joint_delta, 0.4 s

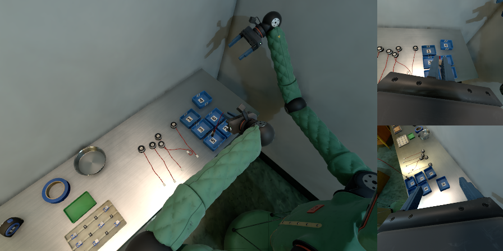R joints 70 28 -16 79 -90 103 -35, 911 -264 326, 18 79 -59, 98 -22 1, 90. L joints 130 39 -104 131 -115 71 88, 663 25 300, 80 -18 -58, -22 -98 0, 9. Torso joints 460. Camera 414 497 1041, 36 -36 -86, -62 -78 6

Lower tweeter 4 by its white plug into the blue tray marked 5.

L500503500502499500499491
